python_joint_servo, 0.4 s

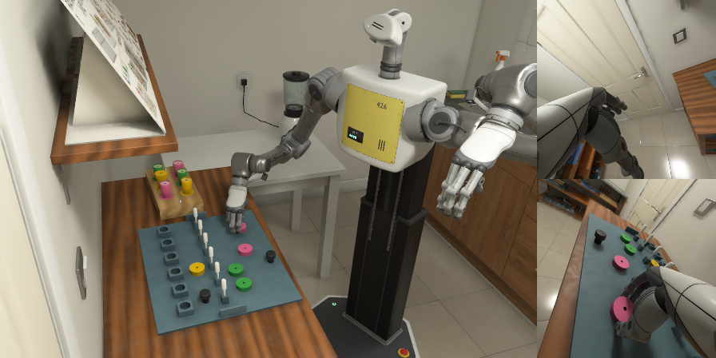R joints -16 32 -9 129 37 -67 -12, 410 -312 887, 0 0 -100, 83 55 0, 41, tips 14 23 134, 26 80 135, 7 80 134, -11 43 68. L joints 29 93 12 117 91 -93 36, 510 484 1426, 0 0 -100, -100 0 0, 104, tips 9 10 133, 25 -112 135, 7 -113 135, -11 -113 131. Torso joints 879. Base. Camera 1328 794 1901, -60 -63 -49, -73 68 2
right.servo_j([-0.280, 0.559, -0.155, 2.245, 0.644, -1.176, -0.211])
right.gripper.move(0.041)
right.move_thumb(0.014, 0.023, 0.134)
right.move_index(0.026, 0.080, 0.135)
right.move_middle(0.007, 0.080, 0.134)
right.move_ring(-0.011, 0.043, 0.068)
left.servo_j([0.514, 1.621, 0.206, 2.046, 1.590, -1.625, 0.622])
left.gripper.move(0.104)
left.move_thumb(0.009, 0.010, 0.133)
left.move_index(0.025, -0.112, 0.135)
left.move_middle(0.007, -0.113, 0.135)
left.move_ring(-0.011, -0.113, 0.131)
torso.move(0.879)
base.move(0.000, 0.000, 0.000)

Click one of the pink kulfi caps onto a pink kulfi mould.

right.servo_j([-0.278, 0.564, -0.130, 2.276, 0.655, -1.212, -0.196])
right.gripper.move(0.026)
right.move_thumb(0.017, 0.057, 0.123)
right.move_index(0.023, 0.060, 0.130)
right.move_middle(0.006, 0.063, 0.130)
right.move_ring(-0.011, 0.044, 0.063)
left.servo_j([0.516, 1.622, 0.206, 2.046, 1.591, -1.626, 0.622])
